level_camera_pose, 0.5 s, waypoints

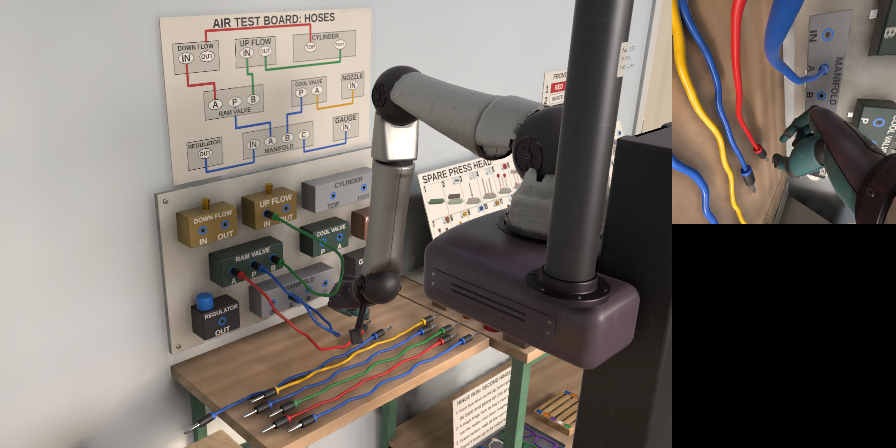R 46 710 1335, 33 71 63, -89 0 46, 10, tips 15 29 124, 15 65 126, 6 44 74, -10 40 66, -21 39 60. Base. Camera 1604, 0 35 94, 100 0 0
R511677584533571563411500546010t500500500i500500500m500500500r500500500l500500500 B500500500

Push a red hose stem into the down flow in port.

R513680582530571564409500542008t500501500i500498500r500500499l499500499
